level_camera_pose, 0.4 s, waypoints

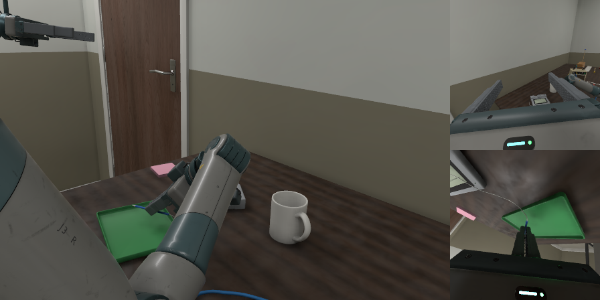R -153 398 684, -64 66 39, -35 20 -92, 3. L -398 30 967, 100 7 -1, 0 -10 -99, 128. Camera 444, 1 34 94, 100 -4 0
R462599421436566539465520408003 L401507492600507499500490401128

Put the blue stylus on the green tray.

R460605420434566537452501412000
